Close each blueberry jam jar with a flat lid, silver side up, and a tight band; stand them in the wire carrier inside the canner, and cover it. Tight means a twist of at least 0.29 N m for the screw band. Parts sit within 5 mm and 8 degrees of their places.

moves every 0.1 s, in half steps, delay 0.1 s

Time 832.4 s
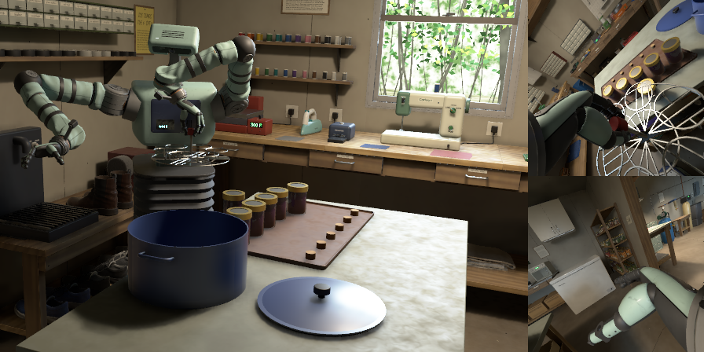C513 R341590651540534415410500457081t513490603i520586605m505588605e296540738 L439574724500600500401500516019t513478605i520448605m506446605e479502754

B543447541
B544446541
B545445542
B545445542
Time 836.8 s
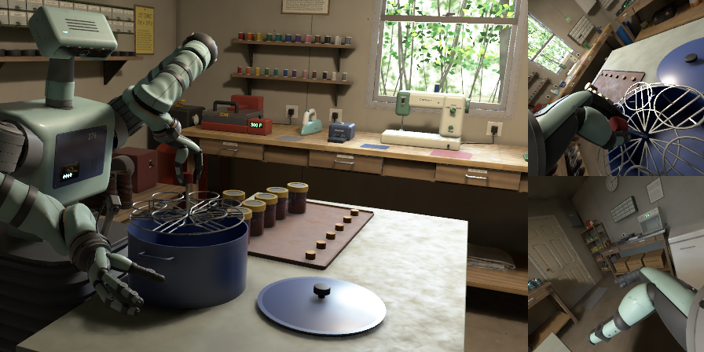C513 R457590446592534483482500402081t513490603i520586605m505588605e361540460 L457577570500600500432500427019t513478605i520448605m506446605e456504618

hold
hold
hold
hold
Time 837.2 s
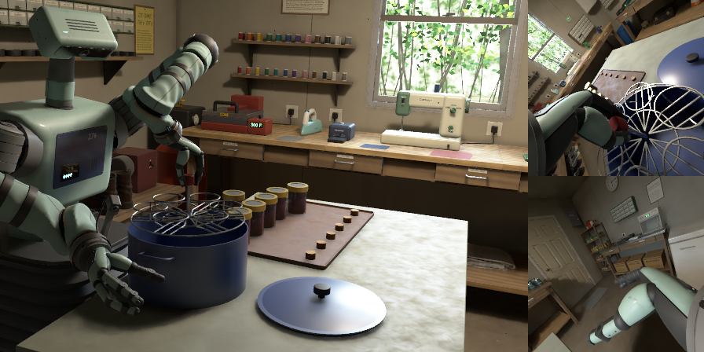C513 R457590446593534483482500402081t513490603i520586605m505588605e361540460 L457578570500600500432500427019t513478605i520448605m506446605e457505618

hold
L499496504
L499500504
L501510504
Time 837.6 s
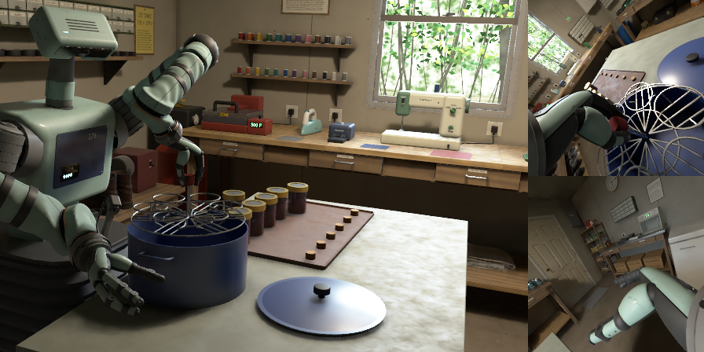C513 R457590446592534483482500402081t513490603i520586605m505588605e361540460 L458578570500600500432500427019t513478605i520448605m506446605e457505618

L501524504
L501538504
L498546502t503479493
L498550502
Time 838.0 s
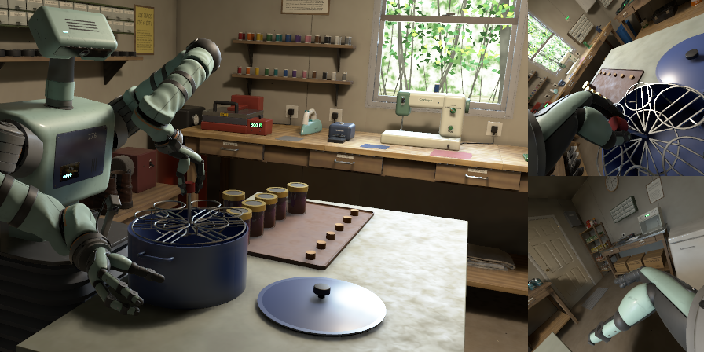C513 R457590446593534483482500402081t513490603i520586605m505588605e361540460 L458584570500600500432500427019t513478605i520448605m506446605e459508617

L498552502
L499552504
L499552504
L497552503
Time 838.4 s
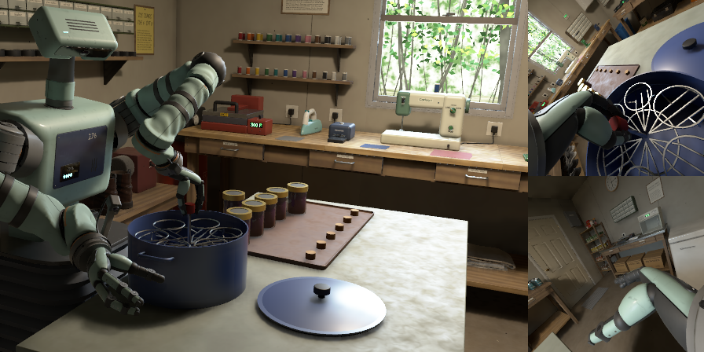C513 R457590446592534483482500402081t513490603i520586605m505588605e361540460 L458597570500600500432500427019t513478604i520448606m506446605e463516613

L498552502
L498550502
L498546502
L499540504
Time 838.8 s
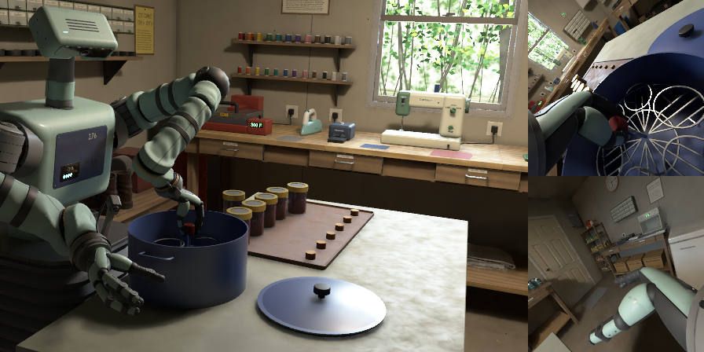C513 R457590446592534483482500402081t513490603i520586605m505588605e361540460 L458610570500600500432500427019t514478604i520448606m506446605e465525609

L499532504t501490497i499506498m500505498
L497518503t499500500i500501500m500501500e508524498
L498506502t500501500i500499500m500499500e506518501
Lt500501500i500498500m500498500e502504502
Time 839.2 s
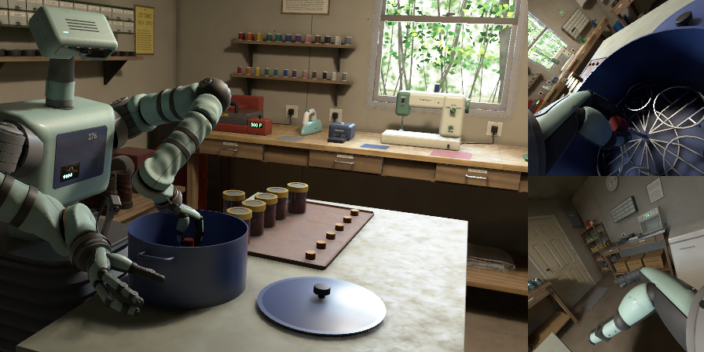C513 R457590446592534483482500402081t513490603i520586605m505588605e361540460 L458618570500600500432500427020t513479605i520447606m506446605e467532607

Lt500501500i500497500m500497500
Lt500502500i500497500m500497500
Lt500507500i500490500m500492500
L498498502t500510500i500488500m500490500
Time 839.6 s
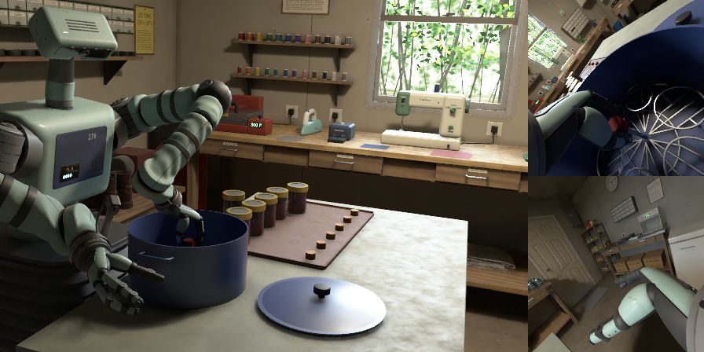C513 R457590446593534483482500402081t513490603i520586605m505588605e361540460 L458618570500600500432500427025t513482605i520444606m506443605e467532607

L498484502t500506500
L498460502t500502500i500496500
L502434510
L507412523
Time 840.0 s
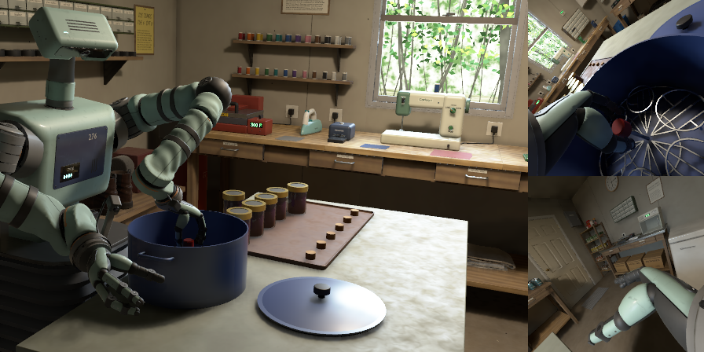C513 R457590446593534483482500402081t513490603i520586605m505588605e361540460 L458614570500600500432500427043t513489605i520433606m506433605e466529608

L521416549t500504500i499496500m500496500
L538442582t500509500i500490500m500490500
L552472605t500515500i500485500m500485500
L556496615t500517499i500486500m500483500
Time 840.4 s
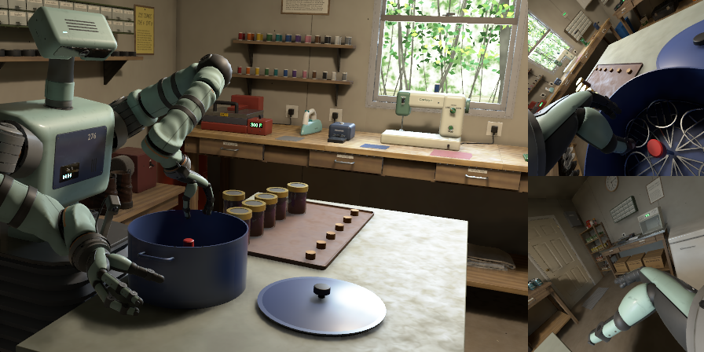C513 R457590446593534483482500402081t513490603i520586605m505588605e361540460 L463598581500600499432500427050t513492605i520429606m506429606e466516623

L556506617t500513498i499490499m500487499
L554508617i500493498
L554508617t500503499
L554510617
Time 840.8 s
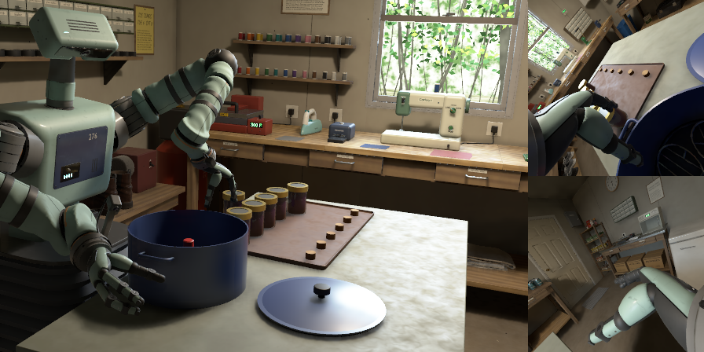C513 R458590446593534483482500402081t513490603i520586605m505588605e361540460 L476598606500600499432499427081t513508604i520416606m506412605e468513650

L554510617502502498500i500496499
L554508617
L556508617e458538616
L556510617502500500500e453554613
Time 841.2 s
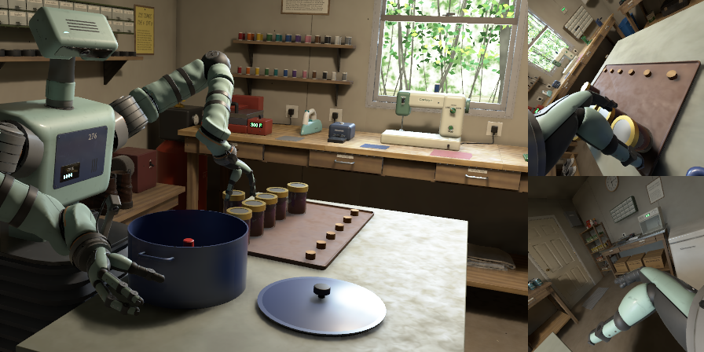C513 R457590446593534483482500402081t513490603i520586605m505588605e361540460 L488601631500600499431499428081t513510603i520413605m506411605e461516676

L554510617e446556600
L554510617e444550582
L557510619e447544565
L556508617502502498500e453530547
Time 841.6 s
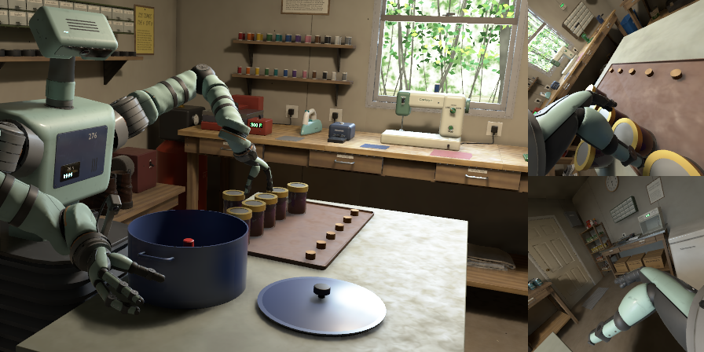C513 R457590446593534483482500402081t513490603i520586605m505588605e361540460 L500603657499600499431499428081t513510603i520412605m506411605e448528698

L554508617
L554508617
L554508617
L554508617
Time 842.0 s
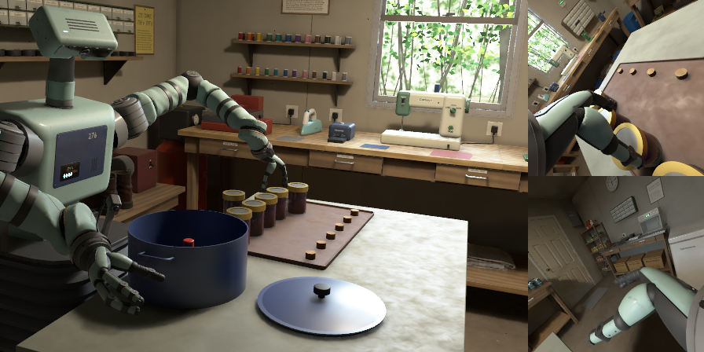C513 R457590446593534483482500402081t513490603i520586605m505588605e361540460 L512606682499600499430499429081t513510603i520412605m506411605e439533706

L554508617
L554506615502502498500
L550506606
L543504593
